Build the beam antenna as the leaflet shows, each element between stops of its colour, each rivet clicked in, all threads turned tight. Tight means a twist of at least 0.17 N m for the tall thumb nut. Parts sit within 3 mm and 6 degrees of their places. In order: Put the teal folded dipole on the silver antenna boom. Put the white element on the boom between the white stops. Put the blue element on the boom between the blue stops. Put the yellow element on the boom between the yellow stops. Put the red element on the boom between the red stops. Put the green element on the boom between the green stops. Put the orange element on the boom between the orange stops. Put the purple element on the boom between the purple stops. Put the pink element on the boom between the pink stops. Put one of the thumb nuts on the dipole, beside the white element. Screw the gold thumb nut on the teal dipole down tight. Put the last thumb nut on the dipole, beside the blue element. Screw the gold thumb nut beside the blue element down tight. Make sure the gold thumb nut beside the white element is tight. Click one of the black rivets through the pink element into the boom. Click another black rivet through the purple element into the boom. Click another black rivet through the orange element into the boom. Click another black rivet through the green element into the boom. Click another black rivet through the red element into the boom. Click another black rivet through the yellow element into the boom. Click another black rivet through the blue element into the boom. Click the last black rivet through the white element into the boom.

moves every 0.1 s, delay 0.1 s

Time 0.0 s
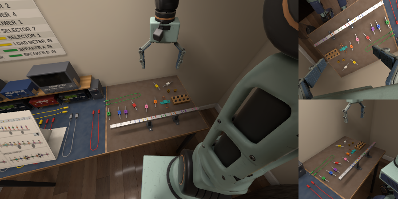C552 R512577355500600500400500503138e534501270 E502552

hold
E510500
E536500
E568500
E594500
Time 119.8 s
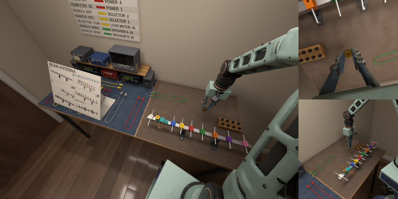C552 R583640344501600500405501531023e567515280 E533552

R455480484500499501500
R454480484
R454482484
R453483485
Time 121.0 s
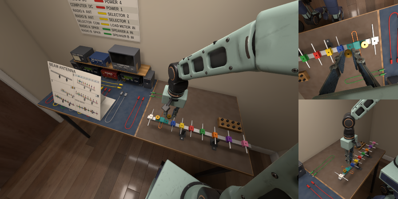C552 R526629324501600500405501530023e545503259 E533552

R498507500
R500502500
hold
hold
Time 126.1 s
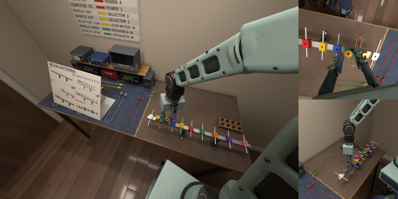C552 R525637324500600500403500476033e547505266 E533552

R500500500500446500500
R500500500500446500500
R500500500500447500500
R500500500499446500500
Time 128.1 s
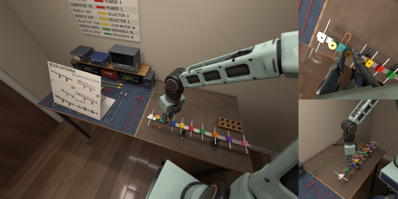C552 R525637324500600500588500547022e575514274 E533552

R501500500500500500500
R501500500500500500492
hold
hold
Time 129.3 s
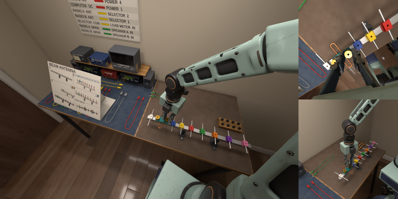C552 R525637324500600500571500430022e561508270 E533552

R500499500500555500500
R499499500500555500500
R499499500500555500500
R499499500500554500500
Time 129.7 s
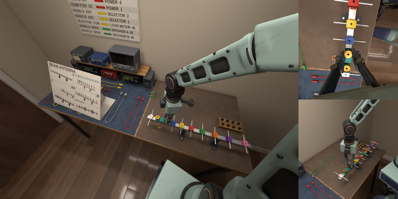C552 R525637324500600500495500400022e554506268 E533552

R499499501500555500500
R499499501500556500500
R499499501501556500500
R499499501501555500500
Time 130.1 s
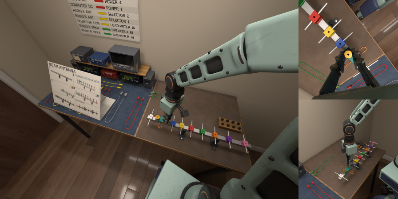C552 R525637324500600500424500435022e550506267 E533552

R500499501500556500500
R500499501500555500500
R500499501501556500500
R500498501501556500500
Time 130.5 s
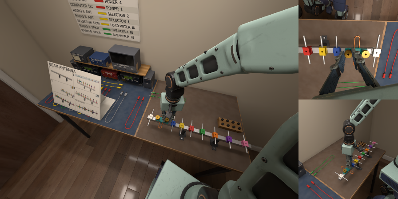C552 R525637324500600500401500513022e546505266 E533552

R500498501501555500500
R500498501501556500500
R500498501501556500500
R500498501500556500500
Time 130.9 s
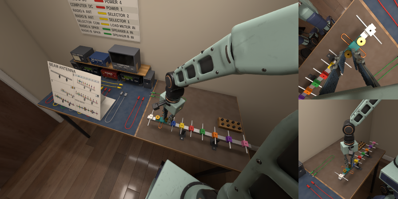C552 R525637324500600500435500576022e543505265 E533552

R500498501500556500500
R501498501501555500500
R501498500501556500500
R500498500500556499500
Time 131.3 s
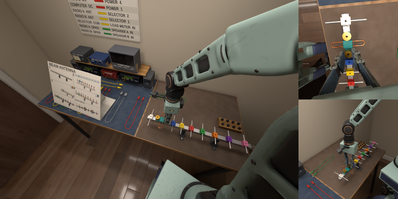C552 R525638324500600500522500597022e541505264 E533552

R500498500500556499500
R500498500501552500500
R500498500501532500500
R500498500500512500500
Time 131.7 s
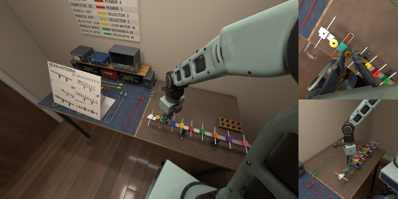C552 R525638324500600500580500559022e538505264 E533552

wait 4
R500496500
hold
hold
R500500500
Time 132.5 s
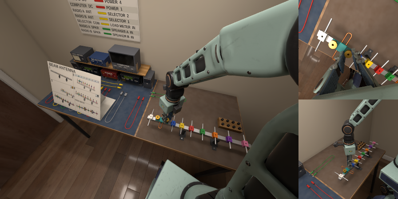C552 R525638324500600500586500550022e538505264 E533552

hold
hold
hold
R500498500500497500511
R500497500500490500500
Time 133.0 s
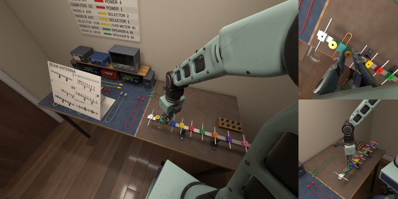C552 R525638324500600500586500551022e538505264 E533552

R500497499500473500500
R500499499500457500500
R500500500500449500500
R501500500500446500500
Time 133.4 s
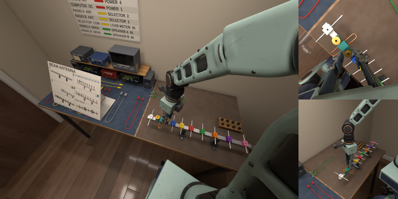C552 R525637324500600500562500579033e539504263 E533552

R501500500500446500500
R500500500500446500500
R500500500500446499500
R500500500500446499500
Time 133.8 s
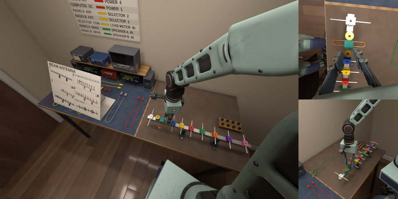C552 R525637324500600500486500599033e541504264 E533552

R500500499500446500500
R500500500499447500500
R500500500499446500500
R500501500500447500500
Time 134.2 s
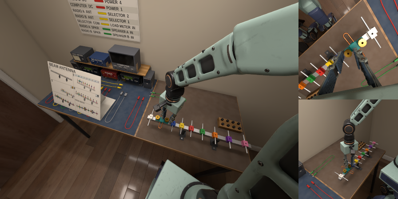C552 R525637324500600500425500566033e543505264 E533552

R500500500500446500500
R500500500500446500500
R500500500500446500500
R500500500500447500500
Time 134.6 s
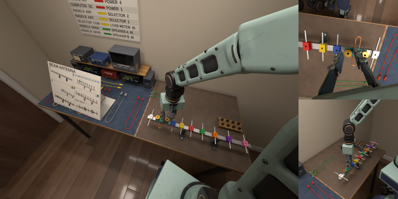C552 R525637324500600500402500482033e546505265 E533552

R500500500500447500500
R500500500500447500500
R500500500500447500500
R500500500500447500500
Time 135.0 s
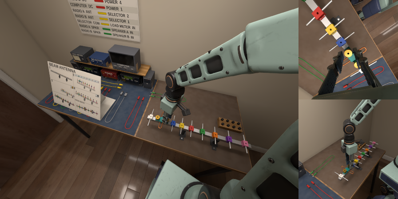C552 R525637324500600500445500416033e549505266 E533552

R500500500500446499500
R500500500500447499500
R500500500500446500500
R501500500499446500500e517504505
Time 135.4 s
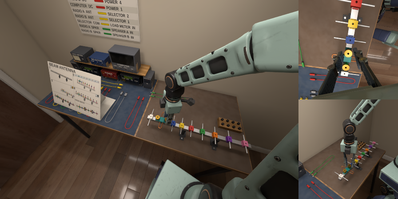C552 R525637324500600500511500401033e553506267 E533552

R500500500499447500500
R500500501500446500500
R500500500500447500500
R500500499500447500500
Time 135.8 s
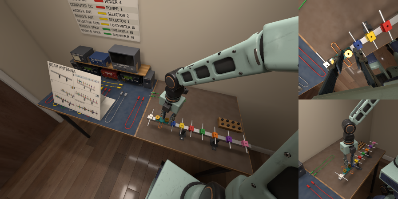C552 R525637324500600499579500439033e560508269 E533552

R500500500500448500500
R500501500500450500500
R500501501500460500500
R500500500500475500483
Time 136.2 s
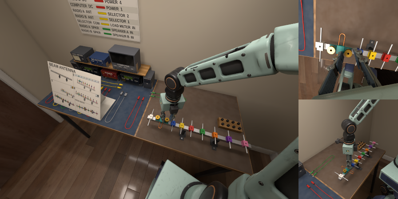C552 R525637324500600500597500523033e568511272 E533552

R500500500500485500500
R500500500500491500500e510505504
R500500500500496500500
hold
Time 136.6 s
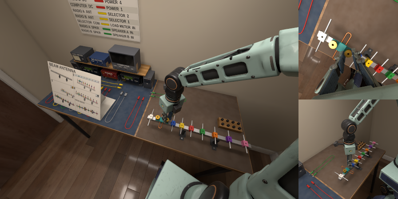C552 R525637324500600500587500549022e572513273 E533552

R500500500500500500492
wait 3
R501501500
R501502500
hold
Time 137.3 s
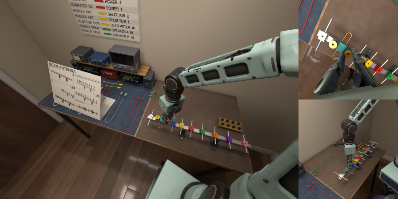C552 R525637324500600500586500550022e573513273 E533552

hold
R501502500500523500500
R501502500500546500500
R500502500500555500500
R500502500500556500500
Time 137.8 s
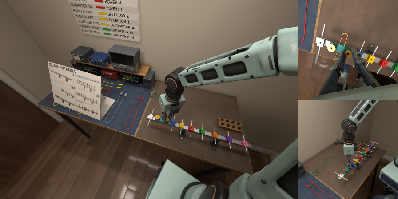C552 R525637324500600500596500529022e569511272 E533552

R500502500500557500500
R500502500500556500500
R500502500500556500500
R500502500500557500500
